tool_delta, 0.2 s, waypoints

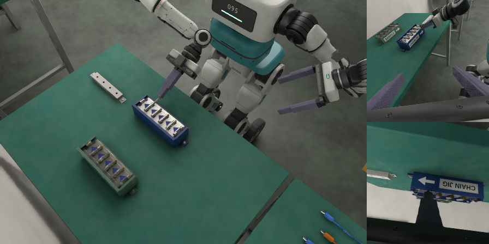R -90 865 644, -61 45 -65, 73 0 -68, 0. L 331 782 577, -79 61 11, 19 6 98, 128. Base. Camera 1790, -1 86 52, 100 1 0

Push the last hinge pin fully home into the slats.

R493496514501498501500 L500498502500500500500 B500500500
